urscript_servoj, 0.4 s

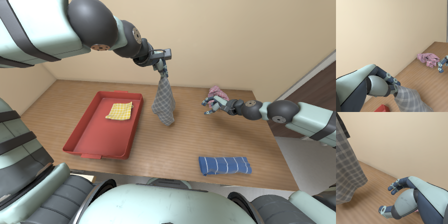R joints 128 65 47 127 26 9 -26, 475 -151 189, 1 58 -82, 100 7 5, 40, tips 12 13 105, 20 65 106, 5 66 106, -8 34 55. L joints 147 31 67 110 55 -13 -1, 484 50 364, 0 -31 -95, -100 8 -3, 0, tips 12 -34 105, 20 -40 105, 4 -41 107, -9 -36 47. Torso joints 715. Base. Head 5 55. Camera 126 5 638, 57 5 -82, 9 -100 0
servoj([2.2356, 1.1393, 0.8280, 2.2218, 0.4530, 0.1545, -0.4544]) # right
rq_move(129) # right
set_thumb([0.012, 0.013, 0.105]) # right
set_index([0.020, 0.065, 0.106]) # right
set_middle([0.005, 0.066, 0.106]) # right
set_ring([-0.008, 0.034, 0.055]) # right
servoj([2.5668, 0.5367, 1.1684, 1.9266, 0.9567, -0.2211, -0.0215]) # left
rq_move(255) # left
set_thumb([0.012, -0.034, 0.105]) # left
set_index([0.020, -0.040, 0.105]) # left
set_middle([0.004, -0.041, 0.107]) # left
set_ring([-0.009, -0.036, 0.047]) # left
set_torso([0.715])
set_base([0.000, 0.000, 0.0000])
set_head([0.0878, 0.9606])

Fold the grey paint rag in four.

rq_move(128) # right
set_thumb([0.013, 0.012, 0.105]) # right
set_index([0.021, 0.066, 0.106]) # right
set_middle([0.005, 0.065, 0.106]) # right
set_ring([-0.008, 0.034, 0.056]) # right
set_thumb([0.015, -0.058, 0.095]) # left
set_index([0.017, -0.030, 0.100]) # left
set_middle([0.004, -0.029, 0.099]) # left
set_base([0.000, 0.000, -0.0004])
